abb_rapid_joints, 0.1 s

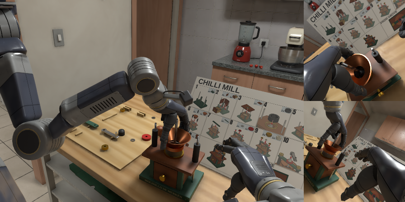R joints 37 51 -50 46 115 -81 -85, 580 -141 1034, 5 66 -75, 26 72 64, 96, tips 15 -12 123, 21 106 124, 4 106 125, -13 107 122, -28 104 102. L joints -57 39 34 88 -48 -91 42, 524 23 1034, 2 -5 -100, -87 -50 1, 83, tips 15 5 125, 24 -99 125, 6 -88 125, -10 -43 56, -22 -42 51. Torso joints 702. Base. Camera 269 -473 1392, 31 86 -40, 94 -33 3
T_ROB_R: MoveAbsJ [36.8,51.0,-50.2,46.3,114.9,-80.6,-84.8], vmax, fine, tool0;
T_ROB_R: g_MoveTo 96.0;
T_ROB_R: Set_thumb [14.9,-12.0,123.1];
T_ROB_R: Set_index [21.1,105.7,124.2];
T_ROB_R: Set_middle [3.9,106.3,125.3];
T_ROB_R: Set_ring [-12.5,106.7,121.6];
T_ROB_R: Set_little [-28.1,104.4,102.2];
T_ROB_L: MoveAbsJ [-56.6,39.0,33.8,87.8,-47.5,-90.7,41.6], vmax, fine, tool0;
T_ROB_L: g_MoveTo 83.5;
T_ROB_L: Set_thumb [14.8,4.9,124.7];
T_ROB_L: Set_index [23.8,-99.0,125.4];
T_ROB_L: Set_middle [6.1,-88.1,125.3];
T_ROB_L: Set_ring [-10.0,-43.2,55.7];
T_ROB_L: Set_little [-21.8,-41.7,50.7];
Set_torso [701.9];
Set_base [0.0,0.0,0.0];

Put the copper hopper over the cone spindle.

T_ROB_L: MoveAbsJ [-56.7,38.6,33.7,87.4,-47.6,-90.1,42.2], vmax, fine, tool0;
T_ROB_L: g_MoveTo 68.8;
T_ROB_L: Set_thumb [15.2,-7.9,126.7];
T_ROB_L: Set_index [23.0,-92.1,127.3];
T_ROB_L: Set_middle [5.9,-81.4,124.3];
T_ROB_L: Set_ring [-10.2,-43.4,55.5];
T_ROB_L: Set_little [-21.1,-40.9,51.3];
